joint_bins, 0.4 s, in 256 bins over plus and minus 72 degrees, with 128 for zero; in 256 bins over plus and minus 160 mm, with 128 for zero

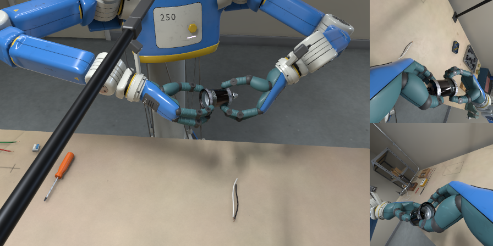R joints 63 79 -62 121 108 -17 79, 532 -49 268, -15 97 -21, 95 8 -30, 43, tips 15 17 125, 21 76 126, 4 75 125. L joints 52 53 -35 104 110 -64 101, 527 11 257, -35 -93 -5, -52 15 84, 38, tips 16 -19 124, 21 -71 125, 4 -73 125. Torso joints 647. Base. Camera 1058 -235 742, -69 19 -70, 27 96 0

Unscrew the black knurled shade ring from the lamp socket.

75 84 188 116 145 109 26 77 128 123 129 128 131 128 128 129 128 130 121 127 113 146 113 133 62 128 128 128 128 128 128 128 128 128 128 128 128 128
